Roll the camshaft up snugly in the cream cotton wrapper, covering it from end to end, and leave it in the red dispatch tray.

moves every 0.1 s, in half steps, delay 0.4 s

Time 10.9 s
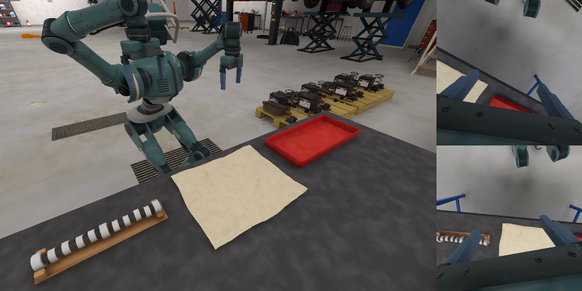C535 R441553419501600500561499579110e372521434 L515574476500600500561499579110e517533550

hold
B503499498
B511498494
B521496488
B532494482
B541492476
B549490472
B556488468
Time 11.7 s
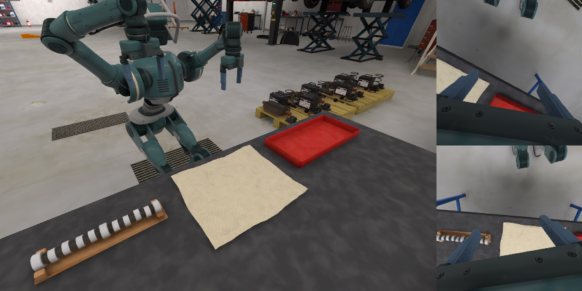C535 R442553415501600500563500578110e373521431 L517574471501600500563500578110e521533544

B561487465
B564487463
B564486463
B563486463
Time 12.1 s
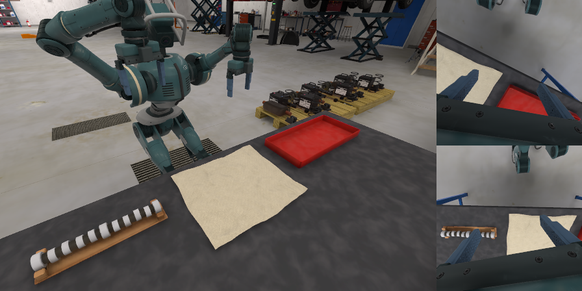C535 R445553397501600500569500572110e377521419 L525574446501600500569500572110e534533519

B561487464
B557488467
B552489470
B544491474
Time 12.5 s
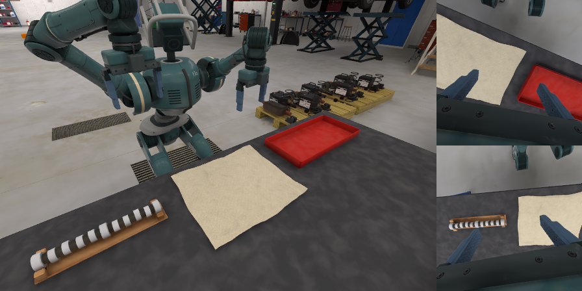C535 R447553371501600500577499564110e382521401 L532574411500600500577499564110e549533483

B536493479
B525495485
B516497491
hold
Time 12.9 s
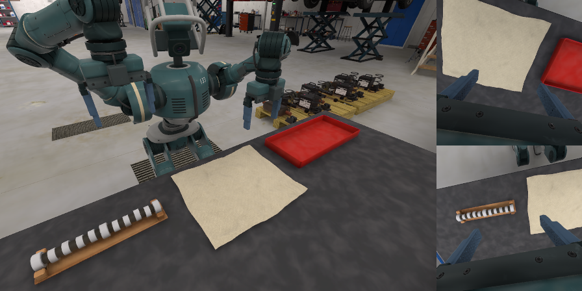C535 R446553353501600500582499557110e384521390 L534574385500600500582499557110e557533459

hold
hold
hold
hold
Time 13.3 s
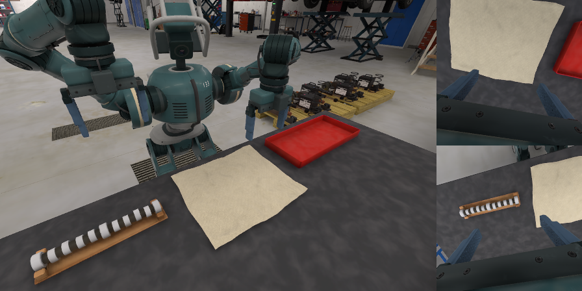C535 R445553344501600500584499554110e385521381 L535574373501600501584499554110e561533442

hold
hold
R498500499
R492500498500504500500
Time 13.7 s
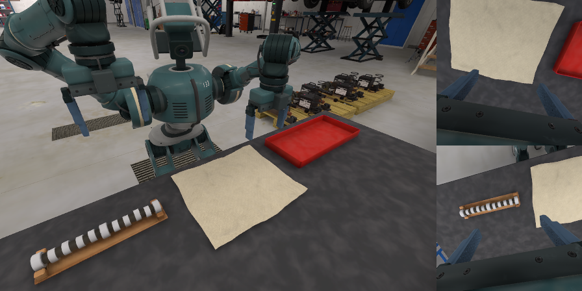C535 R445553344501600500584499554110e385521382 L535574373501600500584499554110e561533442

R483498493498510499500
R473498491496514499500
R462498488497520497500e475506514
R450498486497526497500e468508518
R440498484497530497500e463512521
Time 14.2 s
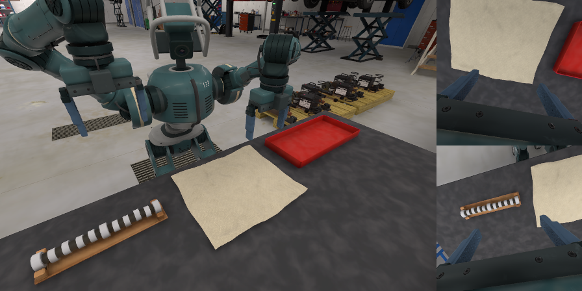C535 R444553344501600499586500551110e384521382 L535574373501600500584499554110e561533442

R434502484497534495500e459518520
R428508485497540495500e454524523
R419514484499542496500e450528524
R418520488500544494500e449534521
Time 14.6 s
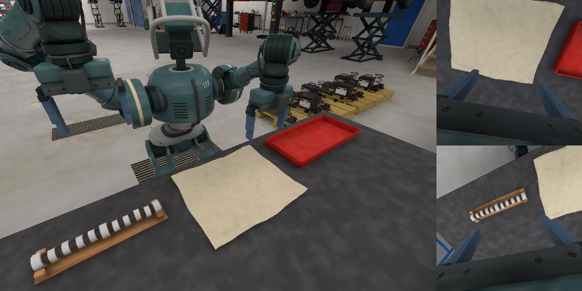C535 R435553341502600497593499537110e379523385 L535574373500600500584499554110e561533442

R418528490502546492500e449542521
R420536491505546491500e451550520
R426544490507546489500e455554515
R438552493509544490500
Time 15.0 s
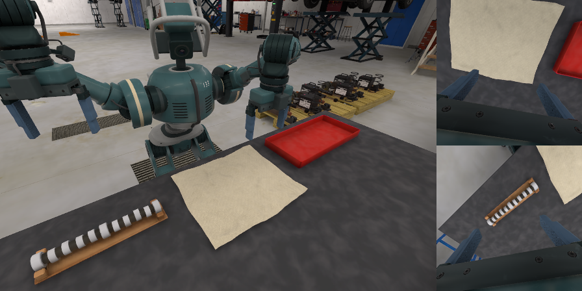C535 R417556338506600495600494503110e366530391 L535574373500600500584499554110e561533442

R448562494510544492500
R460566495512540493500e471566498
R472568495512538493500e477570492
R488570492514534495500e486568484
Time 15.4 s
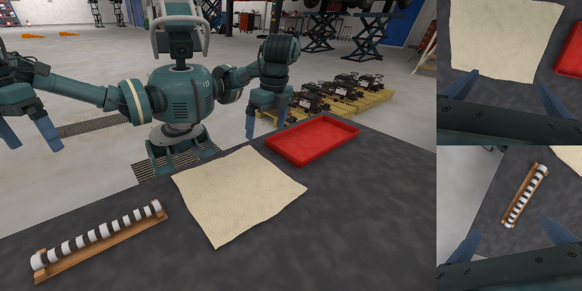C535 R401566336513599497594487469110e356542394 L535574373500600500584500554110e561533442

R503570490514530495500e494562476
R517564490513526497500e502558469
R527558491512522501500e507556467
R536552489510518503500e515548461
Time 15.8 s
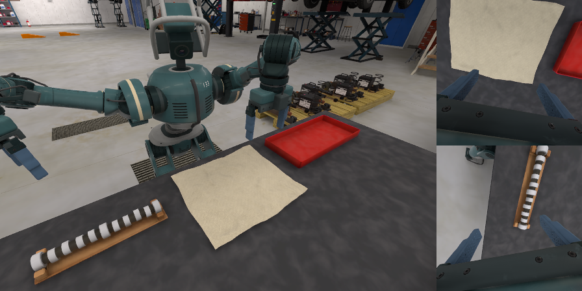C535 R395579335517598501582486445110e351554393 L535574373500600500584499554110e561533442

R542544489507516504500e517540461
R546536490504514507500
R548526490502512509500
R548520490502512509500e529518460 Le500500500
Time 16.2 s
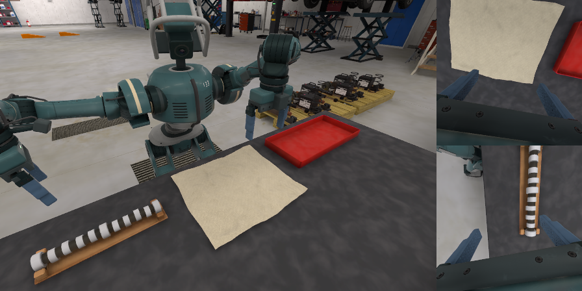C535 R400592332519598507570492430110e351567387 L535574373501600500584499554110e561533442

R546512490499510510500e528510464
R546506490497508512500e530502465 Le500498500
R541506493495508509500e528500472
R533500492494508509500e523496477 Le498500499
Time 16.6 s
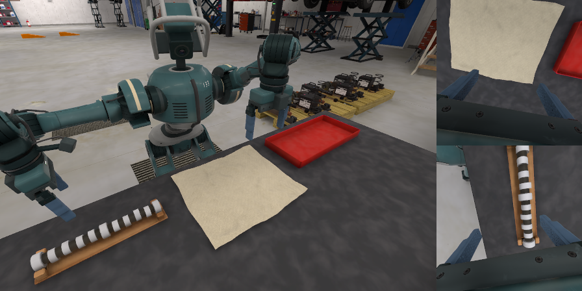C535 R410600330514599509563498422110e356575379 L535574373501600500584499554110e561533442

R529500493494506509500e522494481
R524496494494504507500e519492484
R519496497497504505500e516494486
R513498497497504505500e513496489
